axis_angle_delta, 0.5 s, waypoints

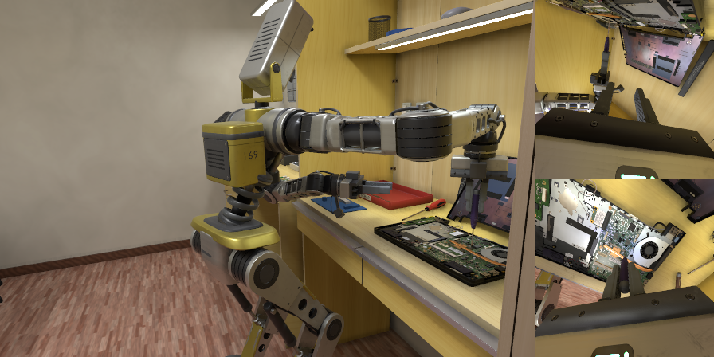R 293 -493 126, 0 0 -100, 38 -93 0, 13. L 260 -274 140, 46 -89 0, 89 46 0, 36. Base. Camera -572 -837 399, 58 78 -22, 80 -60 -5

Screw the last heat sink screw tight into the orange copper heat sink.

right position: -0.1 0.0 0.2; rotation: 0.00 0.00 1.00 56.1; gripper: 0.0
left position: 0.0 0.0 0.0
